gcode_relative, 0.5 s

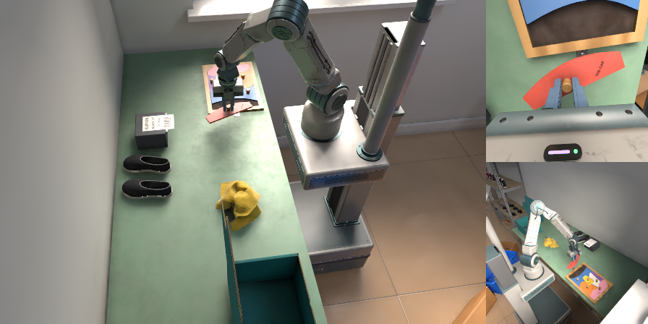R 384 -143 873, 0 0 -100, -100 8 0, 17. Base. Camera 535 1014 1936, -12 -63 -77, -99 16 1

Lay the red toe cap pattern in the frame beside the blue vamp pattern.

G91 G1 X-32.2 Y-73.9 Z-25.6 A0.2 B-0.1 C-18.4 S0.0
